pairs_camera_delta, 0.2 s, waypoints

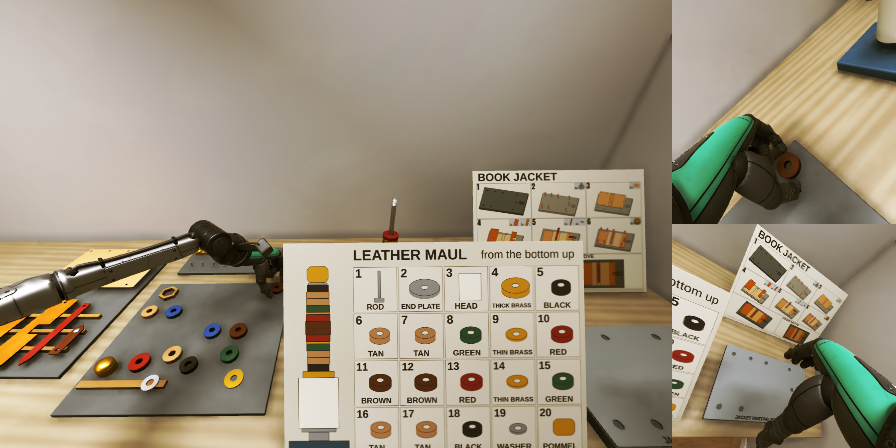R 448 90 270, 1 87 49, 33 -46 82, 96, tips 15 -12 123, 21 106 124, 4 106 125, -13 107 122, -28 104 102. L -148 152 638, 17 89 43, -36 46 -81, 26, tips 15 -19 124, 15 -76 126, 6 -43 74, -10 -40 66, -21 -39 60. Base. Camera 466, -1 -87 -49

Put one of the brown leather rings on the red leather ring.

R: position x=+0 y=+0 z=+0 | L: position x=+0 y=+0 z=+0 rotation rx=-0.1 ry=+0.0 rz=+0.0 grip=+1 thumb thumb_x=+0 thumb_y=+0 thumb_z=+0 index index_x=+0 index_y=+0 index_z=+0 middle middle_x=+0 middle_y=+0 middle_z=+0 ring ring_x=+0 ring_y=+0 ring_z=+0 little little_x=+0 little_y=-1 little_z=-1 | base forward=+0 left=+0 turn_left=+0.0
